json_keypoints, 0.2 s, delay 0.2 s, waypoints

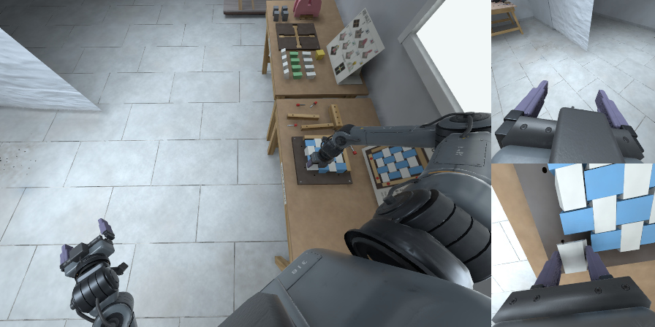R 240 -523 87, 0 0 -100, -58 -81 0, 47. L 485 392 356, 86 25 -44, 20 -97 -17, 94. Base. Head -36 69. Camera 205 -33 926, 29 -21 -93, -59 -81 0
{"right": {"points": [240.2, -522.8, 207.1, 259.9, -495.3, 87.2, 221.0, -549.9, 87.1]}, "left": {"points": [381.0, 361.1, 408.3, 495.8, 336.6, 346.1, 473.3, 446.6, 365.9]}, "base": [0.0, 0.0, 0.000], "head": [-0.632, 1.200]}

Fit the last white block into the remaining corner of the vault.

{"right": {"points": [240.6, -523.1, 196.6, 257.4, -499.7, 76.7, 224.2, -546.2, 76.6]}, "left": {"points": [381.5, 361.3, 409.0, 496.3, 336.9, 346.8, 473.5, 446.9, 365.8]}, "base": [-0.2, -0.2, 0.000]}
